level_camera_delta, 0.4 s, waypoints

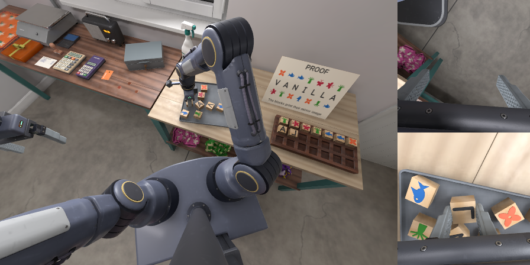R -52 668 487, 0 100 0, -16 0 99, 36. L -477 415 145, 0 100 0, -97 0 -25, 110. Base. Head -14 66. Camera 709, 0 91 41, 100 0 0

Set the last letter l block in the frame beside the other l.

R523458491500489500494 L500500500500500500500 B500500500
